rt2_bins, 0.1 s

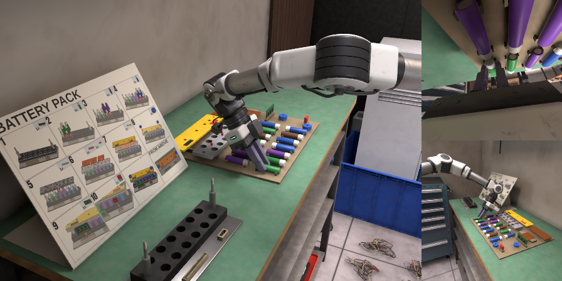R 713 22 25, -56 5 -83, -9 -100 0, 17. Base. Camera 503 918 557, 33 -83 -45, -93 -37 0

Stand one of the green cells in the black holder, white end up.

0 128 128 130 128 128 128 234 128 128 128
